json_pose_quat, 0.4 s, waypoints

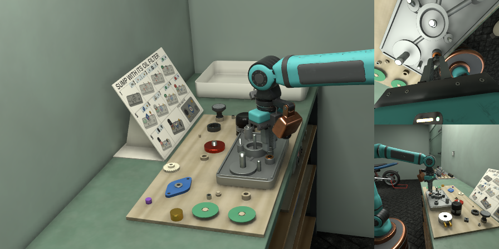R 524 -189 99, 0 0 -100, -68 -74 0, 16. Camera 385 1150 788, 25 -88 -41, -97 -23 -10
{"arm": {"position": [0.524, -0.189, 0.099], "rotation": [0.002, -0.932, 0.363, 0.000], "gripper": 0.016}}

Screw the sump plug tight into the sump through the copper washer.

{"arm": {"position": [0.524, -0.190, 0.095], "rotation": [0.002, -0.932, 0.361, 0.000], "gripper": 0.000}}
